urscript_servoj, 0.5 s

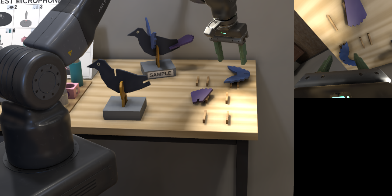R joints -3 63 53 -2 49 -1, 782 -34 99, 25 -1 -97, -9 100 -3, 69. Torso joints 479. Base. Camera -458 -811 633, 67 62 -41, 66 -75 -6
servoj([-0.0495, 1.0963, 0.9319, -0.0283, 0.8607, -0.0239])
rq_move(95)
set_torso([0.479])
set_base([0.000, 0.000, 0.0000])

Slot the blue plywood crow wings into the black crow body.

servoj([-0.0421, 1.1562, 0.8653, -0.0003, 0.8489, -0.0552])
set_base([0.000, 0.000, 0.0001])
